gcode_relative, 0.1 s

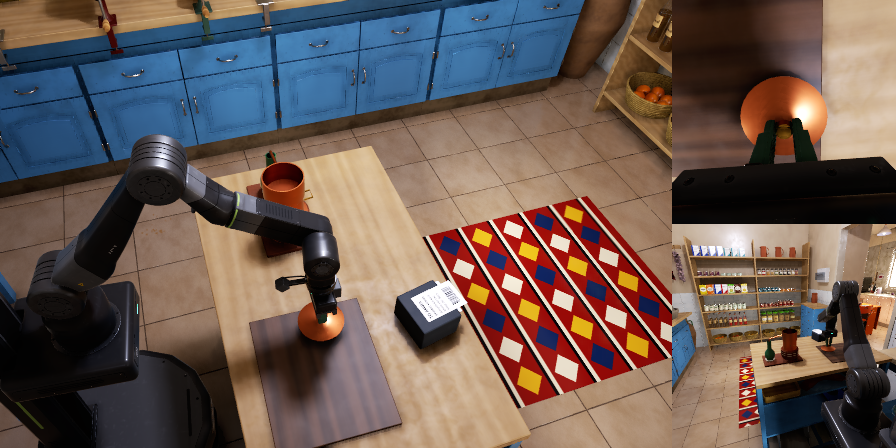R 629 -130 62, 0 0 -100, -5 100 0, 19. Base. Camera 488 -834 1212, 16 64 -75, 98 -22 2

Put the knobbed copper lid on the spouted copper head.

G91 G1 X-0.3 Y5.2 Z20.1 A0.0 B0.0 C0.0 S0.3
